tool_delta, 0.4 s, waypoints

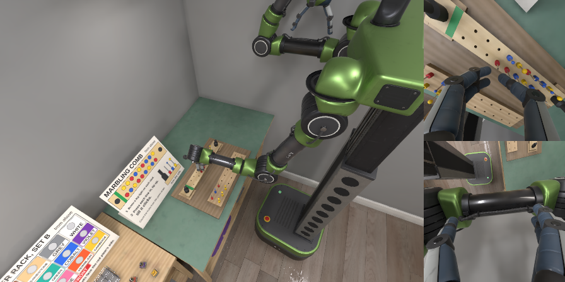R 389 373 915, 0 100 0, -83 0 55, 126, tips 0 -75 146, 12 74 147, -12 74 147. L -159 995 662, -1 100 0, -6 0 100, 12, tips 0 15 145, 12 -14 147, -12 -14 146. Base. Camera 1898, -7 76 65, 100 9 0

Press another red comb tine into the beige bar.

R500499500500500500500 L413404498501500469501t500500500i500499500m500500500 B500500500
